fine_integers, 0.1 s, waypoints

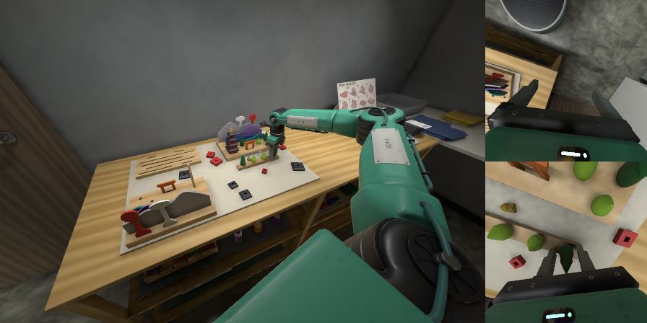R 612 -584 46, 1 1 -100, 34 -94 -1, 42. L 432 363 255, 0 0 -100, 0 100 0, 110. Base. Head -34 39. Camera 125 -49 567, 64 -44 -63, -57 -82 0
61210,-58355,4596,-30874,-5412,-132,4184,43172,36326,25539,-19,31396,-24,11000,0,0,0,-6011,6815

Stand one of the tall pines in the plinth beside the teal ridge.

61165,-58411,4577,-30840,-5635,-134,1484,43096,36346,25562,-21,31428,14,11000,-75,11,-4,-5950,6787
